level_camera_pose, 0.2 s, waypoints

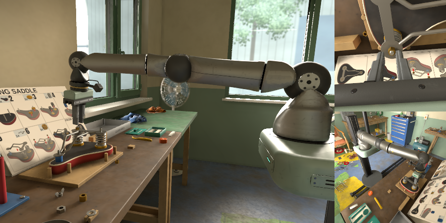R -339 167 819, -10 99 10, -29 6 -96, 19. Base. Camera 313, 0 15 99, 100 -3 0
R415542455490599510471506404019 B500500500

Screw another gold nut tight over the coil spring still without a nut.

R415542455490599510518512402019
